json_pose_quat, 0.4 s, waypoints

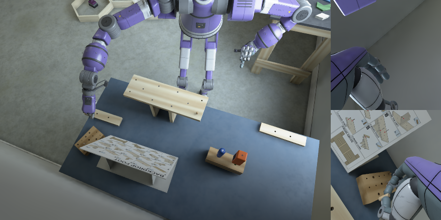R 605 -546 147, 2 -26 -97, 100 10 0, 0, tips 18 36 105, 19 54 107, 7 45 62, -10 42 56. L 279 233 235, 97 -25 -1, 3 15 -99, 45, tips 15 -17 124, 21 -76 125, 4 -77 125, -13 -76 122. Base. Camera 1013 -14 1194, -40 -12 -91, -12 99 -8
{"right": {"position": [0.605, -0.546, 0.147], "rotation": [0.097, 0.666, 0.734, -0.088], "gripper": 0.000, "thumb": [0.018, 0.036, 0.105], "index": [0.019, 0.054, 0.107], "middle": [0.007, 0.045, 0.062], "ring": [-0.010, 0.042, 0.056]}, "left": {"position": [0.279, 0.233, 0.235], "rotation": [0.472, -0.391, 0.595, -0.520], "gripper": 0.045, "thumb": [0.015, -0.017, 0.124], "index": [0.021, -0.076, 0.125], "middle": [0.004, -0.077, 0.125], "ring": [-0.013, -0.076, 0.122]}, "base": [0.000, 0.000, 0.000]}

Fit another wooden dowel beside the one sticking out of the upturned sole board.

{"right": {"position": [0.607, -0.547, 0.145], "rotation": [0.095, 0.666, 0.734, -0.089], "thumb": [0.019, 0.041, 0.103], "index": [0.020, 0.049, 0.105], "ring": [-0.010, 0.041, 0.056]}, "left": {"position": [0.282, 0.231, 0.234], "rotation": [0.471, -0.391, 0.596, -0.519], "ring": [-0.013, -0.077, 0.122]}, "base": [-0.014, 0.007, 0.000]}
